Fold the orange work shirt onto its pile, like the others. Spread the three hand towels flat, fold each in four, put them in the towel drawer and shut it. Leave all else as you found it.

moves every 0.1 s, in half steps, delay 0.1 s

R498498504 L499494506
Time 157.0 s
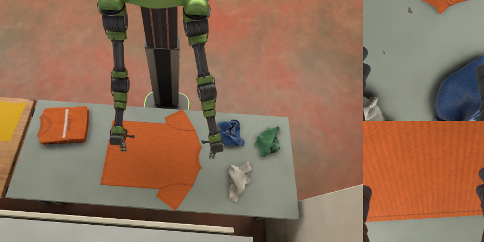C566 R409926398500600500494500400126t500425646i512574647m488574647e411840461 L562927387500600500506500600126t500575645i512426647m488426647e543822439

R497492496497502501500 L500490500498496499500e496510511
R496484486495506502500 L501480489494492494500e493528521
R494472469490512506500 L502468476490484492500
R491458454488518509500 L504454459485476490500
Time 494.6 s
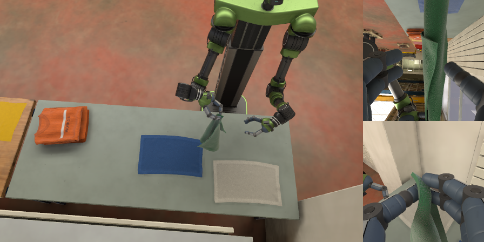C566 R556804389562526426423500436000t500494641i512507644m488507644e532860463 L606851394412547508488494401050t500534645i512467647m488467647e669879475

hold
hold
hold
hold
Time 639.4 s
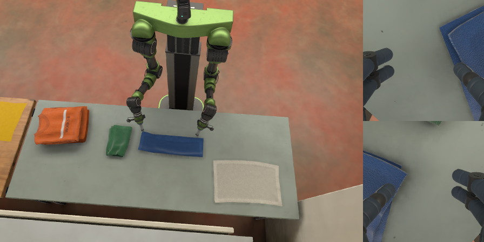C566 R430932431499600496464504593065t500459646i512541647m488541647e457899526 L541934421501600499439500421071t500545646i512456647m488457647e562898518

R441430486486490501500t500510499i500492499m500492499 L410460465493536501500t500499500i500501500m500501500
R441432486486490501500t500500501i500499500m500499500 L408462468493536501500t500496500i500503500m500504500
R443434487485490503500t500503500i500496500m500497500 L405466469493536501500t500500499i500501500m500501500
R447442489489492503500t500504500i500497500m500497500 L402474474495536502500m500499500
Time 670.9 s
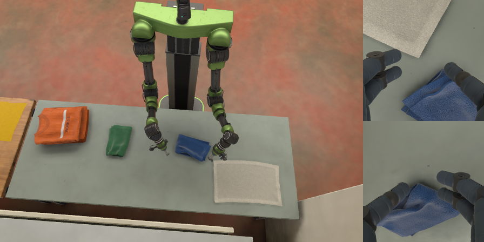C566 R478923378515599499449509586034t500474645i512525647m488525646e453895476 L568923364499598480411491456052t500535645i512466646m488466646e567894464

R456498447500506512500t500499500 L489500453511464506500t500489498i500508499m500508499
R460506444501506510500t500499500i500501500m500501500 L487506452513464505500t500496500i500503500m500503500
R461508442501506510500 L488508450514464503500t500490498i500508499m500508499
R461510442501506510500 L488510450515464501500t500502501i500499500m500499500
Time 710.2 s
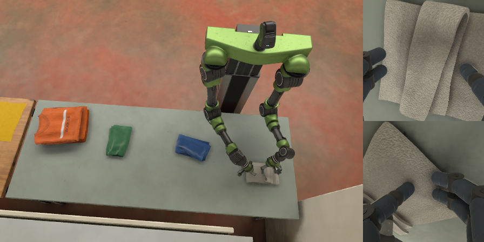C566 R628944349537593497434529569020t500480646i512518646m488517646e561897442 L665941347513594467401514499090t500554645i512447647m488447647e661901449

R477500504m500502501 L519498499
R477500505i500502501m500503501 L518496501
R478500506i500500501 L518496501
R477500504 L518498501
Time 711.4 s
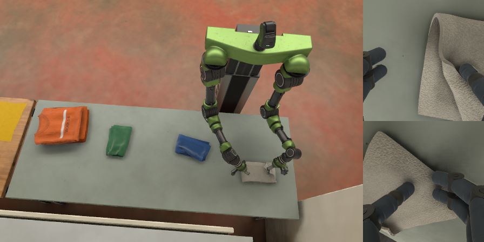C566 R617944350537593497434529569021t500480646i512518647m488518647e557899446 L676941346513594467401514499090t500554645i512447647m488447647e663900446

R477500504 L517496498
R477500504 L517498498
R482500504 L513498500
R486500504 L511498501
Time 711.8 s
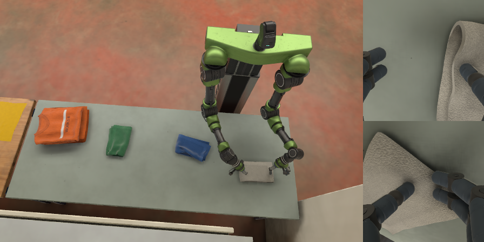C566 R613944350537593497434529569021t500480646i512518647m488518647e556899447 L679941345513594467401514499090t500554645i512447647m488447647e663900445

R492500502
hold
hold
hold
R499484502498496504500i500501500m500504501 L502480501t500497500i500501500m500502500
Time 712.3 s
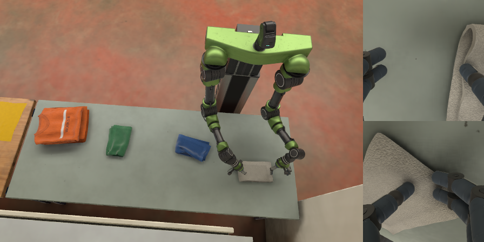C566 R612944350537593497434529569021t500480646i512518647m488518647e556899448 L680940345513594467401514499090t500554645i512447647m488447647e664900444

R499470502495488509500t500497500i500504500m500508501 L504458502t500491500i500506500m500507500
R499458502493480512500 L500434500498498504500t500495500i500505500m500505500
R499456502491472516500t500497500m500503500 L495420502497498505500t500495500i500505500m500505500
R498462499490466515500t500495500i500504500m500502499 L487414500492496510500i500501500m500501500
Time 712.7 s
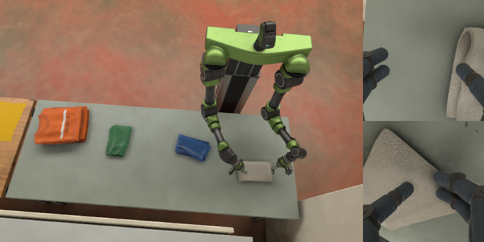C566 R612939351532595497427527563028t500478646i512521647m488525648e556899446 L680933345512593467401513499080t500548645i512451647m488452647e664900443

R496474498490462515500m500500499 L480416498491494513500t500491500i500505500m500506500
R496482500490462515500t500494499i500506499m500503499 L476422498490492515500t500497500i500503500m500503500
R496486500490462515500t500497500i500503500m500502500 L473424499491492516500t500495500i500504500m500504500
R497486501491462513500t500494500i500506500m500506500 L471426498490494515500t500487498i500512499m500511499
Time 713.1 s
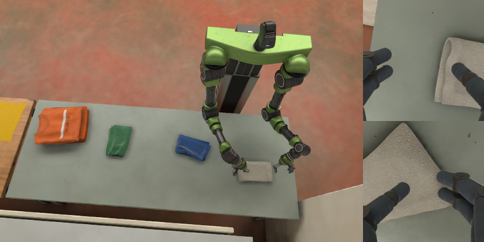C566 R611935350524597497412523543036t500473645i512526647m488526647e558897441 L677918344507592462400505494071t500543646i512455647m488455647e665900441

R497486501491462513500t500496500i500504500m500504500 L471426498489494517500t500497500i500505500m500505500
R496486500491464513500t500494500i500507500m500507500 L471426498489494517500t500498500i500501500m500502500
R495488502491464513500t500497500i500504500m500503500 L473426499491492516500t500504501i500501500m500500501
R497490501492470511500t500495500i500505500m500505500 L475436500492494514500i500501500m500501500
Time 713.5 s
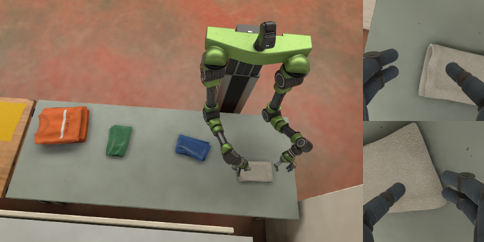C566 R610933350516599495403517520047t500467646i512531647m488532647e559896437 L672905344499590456401494490060t500538645i512460647m488461647e665900440

R497492501492476510500 L479452500492496510500
L488472500
R499496502499494502500
R499498502500498500500 L499496502499500502500
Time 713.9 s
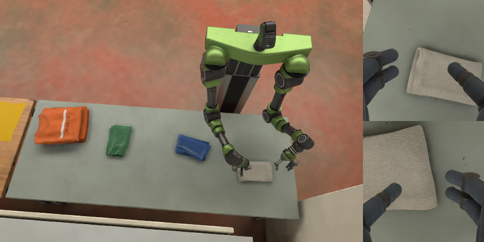C566 R610932350512599493401512506054t500464646i512535647m488535647e560895435 L669897343496588453401489488060t500539646i512462646m488462646e666899438

hold
hold
R503506504500498500500
R509514505502496501500
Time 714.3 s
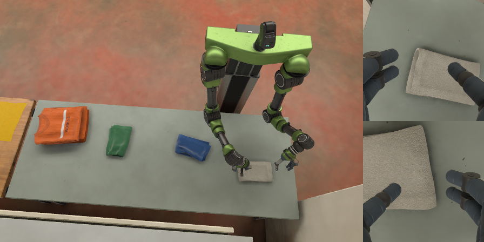C566 R610932350512599494401512506055t500463646i512535647m488535647e560895435 L669897343495588453401488488060t500539646i512462646m488462646e666899438

R516528504503494499500
R519536503503492499500
R517544502503494499500
R511546504503496499500
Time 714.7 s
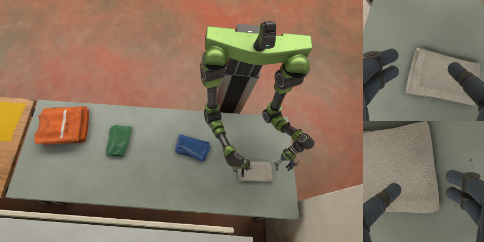C566 R613937350512599496401512502055t500463646i512535647m488535647e561895434 L669897343495588453401488488060t500539646i512462646m488462646e666899439

R507540504
R503530504
R501516503
R499506502
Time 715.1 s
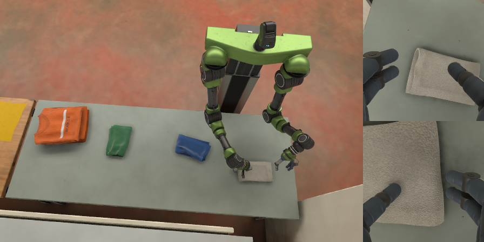C566 R614944350512599497401512501055t500463646i512535647m488535647e562895434 L669897343495588453401488488060t500539646i512462646m488462646e666899439

hold
hold
hold
R499502502
R499504502
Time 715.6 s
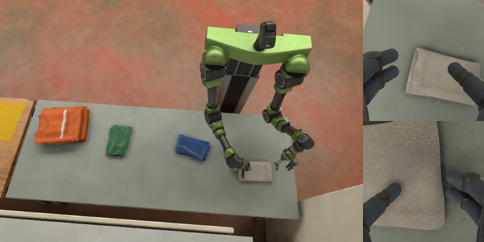C566 R614945350512599497401512501055t500463646i512535647m488535647e561895434 L669897343495588453401488488060t500539646i512462646m488462646e666899439

R499506502
R501506503t500503500i500498500m500497500
R504506502t500506499i500496499m500496499
R504504502t500503500i500497500m500497500
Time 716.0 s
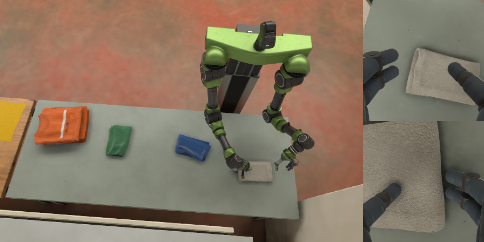C566 R615946350513599497401513501052t500465645i512534647m488533647e562895434 L669897343495588453401488488060t500539646i512462646m488462646e666899439

R504502500t500505500i500496500m500497500
R506500501t500514497i500489498m500489498
R506502501t500524493i500481496m500481496
R506502501t500527490i500479494m500478494
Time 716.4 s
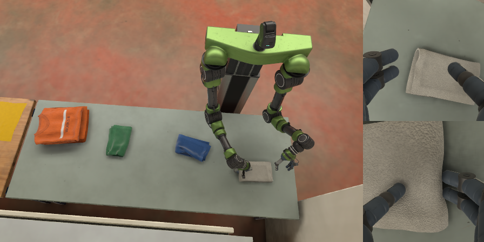C566 R616946350513599497401513501032t500476643i512524645m488525645e562895433 L669897343495588453401488488060t500539646i512462646m488462646e666899439

R504504502t500522492i500482495m500482495
R505502503t500516495i500486496m500486496
R505502503t500511497i500489497m500489497
R506502501t500512497i500488497m500488497
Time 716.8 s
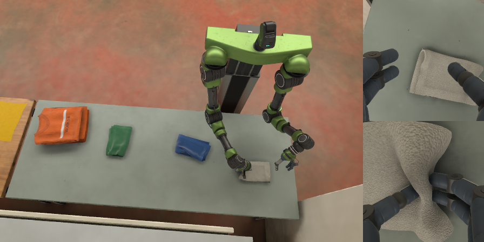C566 R617946350512599497401512501009t500489640i512515644m488515643e563894433 L669897343495588453401488488060t500539646i512462646m488462646e666899438

R506502501t500513495i500487496m500486496
R508502502t500514495i500486496
R505504503t500515494i500485495m500485495
Rm500484494
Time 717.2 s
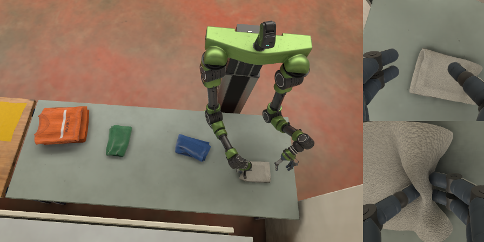C566 R618946350512599497401512501008t500489641i512515645m488515645e563894433 L669897343495588453401488488060t500539646i512462646m488462646e666899438

Rt500516493i500484494
Ri500483494m500483494
hold
hold
Rt500517492i500483493
Rm500483493
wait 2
R503490504 L509494500
R505474503 L521490500
R511452501 L536486497
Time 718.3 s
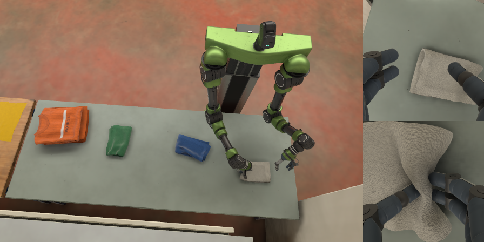C566 R619944350512599497401512501007t500489642i512514645m488514645e563894433 L670897343495588453401488488060t500539646i512462646m488462646e666899438

R516434500499500502500 L543486496
R522422501497502505500 L543486496495498502500
R527422501496506507500 L540488497490496501500
R531422501495508509500 L535490494487496502500
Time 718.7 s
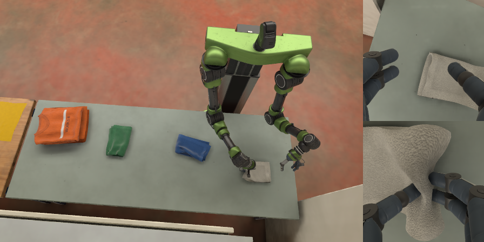C566 R622932350510599495401510502007t500490642i512514645m488514645e565893431 L678894342494587451402487487060t500539646i512462646m488462646e669899435

R534424500495508509500 L533490493487496502500
R537424500495508509500 L532492492486496504500
R535426499495508509500m500483493 L531492494486496504500
R532424499494508511500 L528492495486496504500
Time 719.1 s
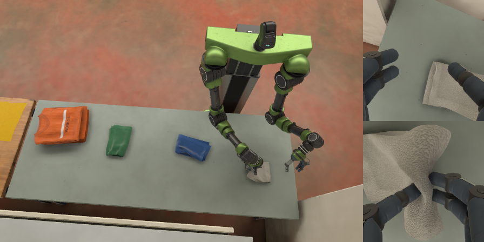C566 R629919349504600492400504507007t500490641i512514646m488514645e571891428 L684893340494582444402483486060t500539646i512462646m488462646e670899436

R527422501494508511500 L525490496487496502500
R518420505492510507500i500482493 L520490497489496503500
R508418507492510502500 L514488499492498502500
R497418510491512500500t500517492i500482492 L511488501494496503500
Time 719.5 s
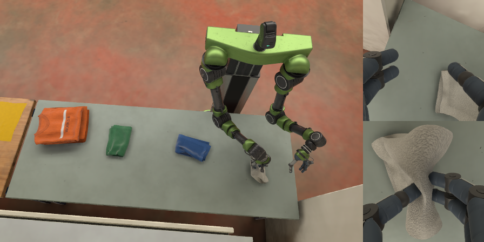C566 R633905349499599488401500513007t500490641i512514646m488514645e575888425 L688892339493578438403480485060t500539646i512462646m488462646e671899437

R492418511489512499500 L506486501494496503500
R488420514489512499500 L504486502494496503500
R486420513489512499500m500482493 L504486502
R487418511489514499500i500482492 L505486503496496503500
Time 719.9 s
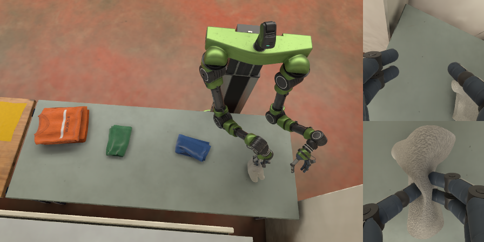C566 R631891351498598481402502520007t500490642i512514646m488514645e577887424 L690889339493576435404478484060t500539646i512462646m488462646e671899437

R487420511491514500500 L506486501495496504500
R490432510491510500500t500518491 L504488502495496504500
R492448510494508499500i500482492m500482492 L501490503
R493470508
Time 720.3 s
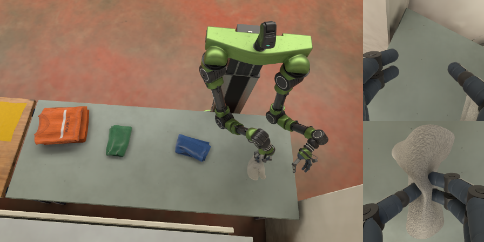C566 R630878352497597476404504526006t500490642i512514646m488513646e580885422 L691887338493574434405475483060t500539646i512462646m488462646e671899438

L499496502
hold
R499498502
R499498502
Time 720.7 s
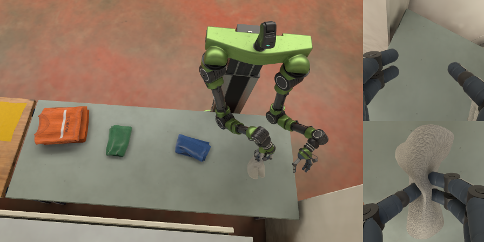C566 R629877352497597476404504527006t500490642i512514646m488513646e580885421 L691887338493574434405475483060t500539646i512462646m488462646e672899438

hold
hold
L496496503
hold
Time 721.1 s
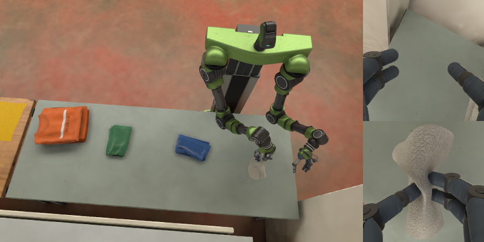C566 R629877352497597476404504527006t500490642i512514646m488513646e580885421 L691887338493574434405475483060t500539646i512462646m488462646e672899438

hold
hold
hold
hold
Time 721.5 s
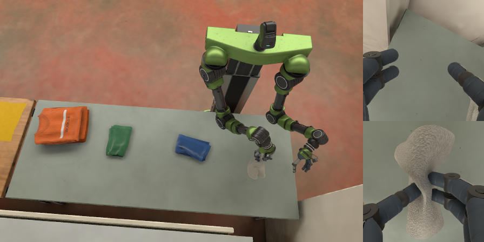C566 R629877352497597476404504527006t500490642i512514646m488513646e580885421 L691887338493574434405475483060t500539646i512462646m488462646e672899437

hold
hold
hold
hold
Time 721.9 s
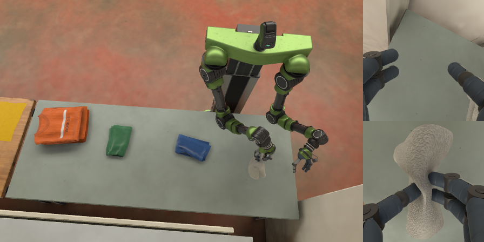C566 R629877352497597476404504527006t500490642i512514646m488513646e580885421 L691887338493574434405475483060t500539646i512462646m488462646e672899437

hold
hold
hold
hold
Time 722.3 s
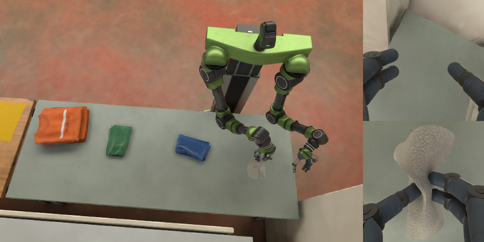C566 R629877352497597476404504527006t500490642i512514646m488513646e580885421 L691887338493574434405475483060t500539646i512462646m488462646e672899437

hold
hold
hold
hold
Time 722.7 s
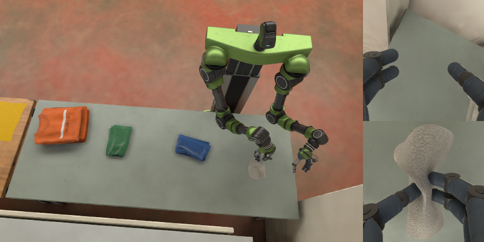C566 R629877352497597476404504527006t500490642i512514646m488513646e580885421 L691887338493574434405475483060t500539646i512462646m488462646e672899437

hold
hold
hold
hold
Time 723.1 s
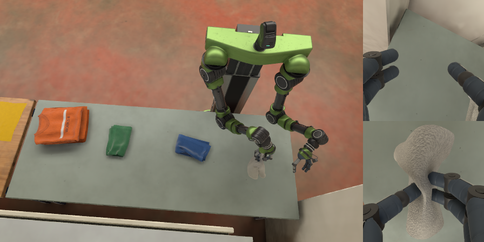C566 R629877352497597476404504527006t500490642i512514646m488513646e580885421 L691887338493574434405475483060t500539646i512462646m488462646e672899437

hold
hold
hold
hold
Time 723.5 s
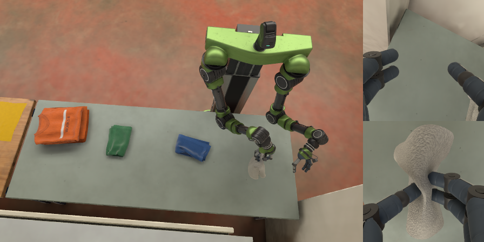C566 R629877352497597476404504527006t500490642i512514646m488513646e580885421 L691887338493574434405475483060t500539646i512462646m488462646e672899437

hold
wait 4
R498492504 L498492504
R498480504e500482500 L498480504e499482502
R498462504e500464500 L498462504e499464502
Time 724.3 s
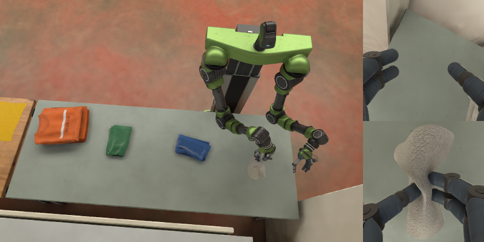C566 R629876352497597476404504527006t500490642i512514646m488513646e580884421 L691887338493574434405475483060t500539646i512462646m488462646e672898437

R499446502e501448498 L496446503e500450500
R496436503e503444495 L496436503e503446495
R496438503e503444495 L496438503e503448495
R496444503e502448496 L499444502e502448496
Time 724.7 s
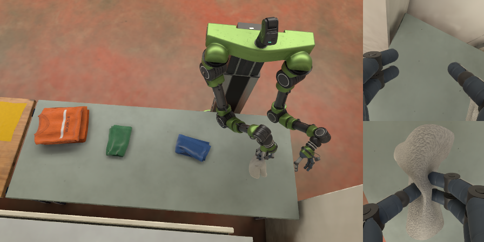C566 R629867353497597476404504527006t500490642i512514646m488513646e581874420 L691877338493574433405475483060t500539646i512462646m488462646e672889437

R499448502e500450500 L499448502e500450500
R499454502e499450502 L499454502e498450504
R499466502e496458507 L498466504e496456507
R498482504
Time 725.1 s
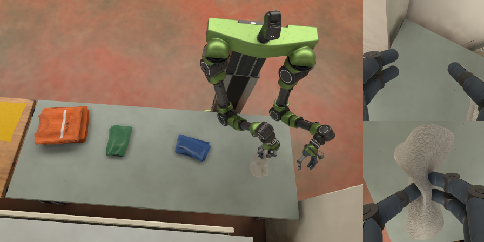C566 R629858352497597476404504527006t500490642i512514646m488513646e580866421 L691868338493574434405475483060t500539646i512462646m488462646e672880437

hold
hold
hold
hold
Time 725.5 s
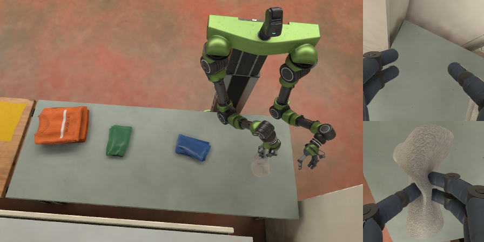C566 R629857352497597476404504527006t500490642i512514646m488513646e580865421 L691867339493574434405475483060t500539646i512462646m488462646e671879438

hold
hold
R482498504498502499500 L487498502494500499500t500502500i500499500m500498500
R464500503496502500500 L477498501489502496500t500504500i500496500m500496500
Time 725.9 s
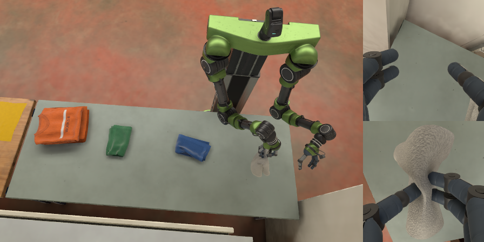C566 R629857352497597476404504527006t500490642i512514646m488513646e580865421 L691867338493574433405475483060t500539646i512462646m488462646e671879438

R440502501494502499500 L463502500483504493500t500505500i500495500m500495500
R423502503494502499500 L452504501480506491500i500496500
R412504502494504499500 L446504503475506491500t500505500i500495500m500494500
R409504503493504501500 L443504501474506490500m500496500
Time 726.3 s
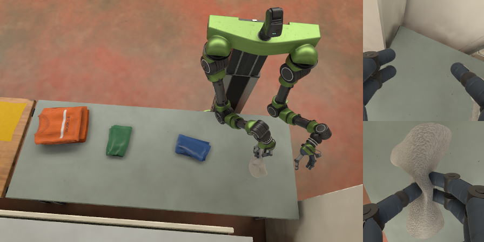C566 R619857352498596473404505528006t500490642i512514646m488513646e573868424 L684868338494567426403477487069t500544646i512458647m488458646e666880445

R412504502493504501500 L445504500474506490500t500506500i500493500m500493500
R412504502493504501500 L445504500474506490500t500504500i500496500m500496500
R412504502491504500500 L445506500474508490500t500507500i500493500m500493500
R409504503491504500500 L445506500474508490500t500504500i500496500m500496500
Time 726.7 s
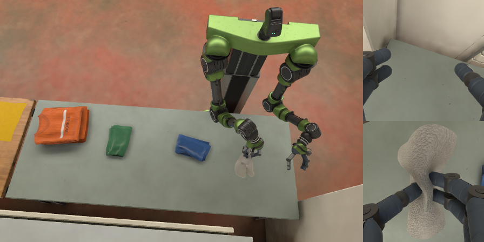C566 R603858352497595469405507530006t500490642i512513646m488513646e565872428 L675869337495555417402482494081t500549646i512452647m488452647e660881455

R409504503493504501500 L445506500473506492500t500507500i500492500m500493500
R409502503493504501500 L445504500473506492500t500504500i500496500m500496500
R412502502493504501500 L445506500475506491500t500508500i500492500m500492500
R412504502491504500500 L445506500475506491500t500504500i500496500m500496500
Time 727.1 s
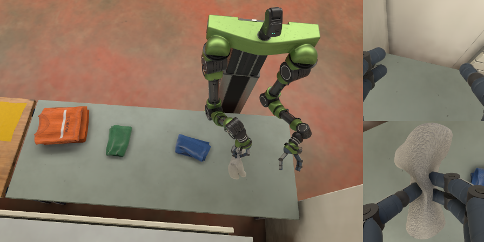C566 R587859352496593464405508531006t500490642i512513646m488513646e558875433 L665869337494541409401487501093t500556646i512445647m488445647e657880463

R412504502491502500500 L445506500474508490500t500508500i500492500m500492500
R412504502493502501500 L446506498474508490500t500504500i500496500m500496500
R412504502493504501500 L446506498474506490500t500507500i500493500m500492500
R417504502493504501500 L448506499475506491500m500495500
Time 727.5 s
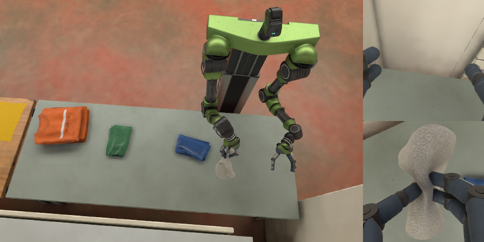C566 R571860352496591460406510532006t500490642i512513646m488513646e552876437 L655870336492526404400494507108t500563646i512438647m488438647e657879470

R428504502493504501500 L454504500479506493500t500506500i500494500m500494500
R446502503 L468504501483504493500
R469500503 L481502501
hold
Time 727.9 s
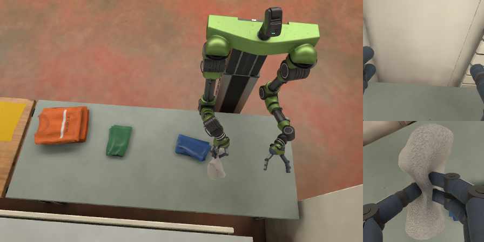C566 R559861352495590457406511533006t500490642i512513646m488513646e549877440 L648871335490515402400500510120t500569646i512432647m488432647e658879473

R496498503
hold
hold
hold
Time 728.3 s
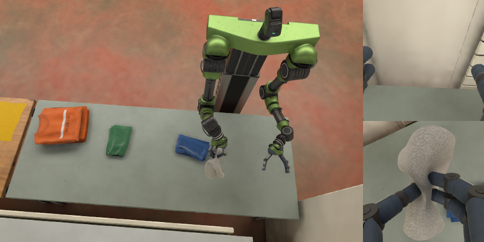C566 R558861352495590457406511533006t500490642i512513646m488513646e549877440 L647871335490514401400500510121t500570646i512432647m488432647e658879473

R501498503498500499500
L500498500
hold
hold
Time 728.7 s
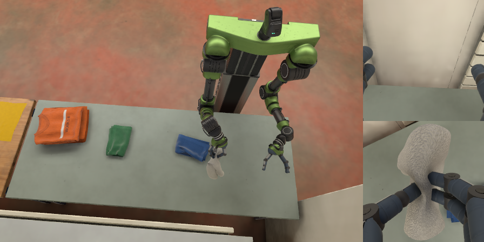C566 R558861352495590456406511533006t500490642i512513646m488513646e549877440 L647871335490514401400500510121t500570646i512432647m488432647e658879472

L501498503
hold
hold
hold
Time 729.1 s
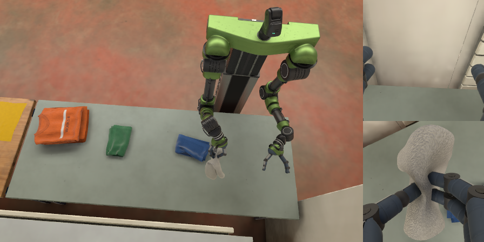C566 R558861352495590456406511533006t500490642i512513646m488513646e549877440 L647871335490514401400500510121t500570646i512432647m488432647e658879472

hold
hold
hold
hold
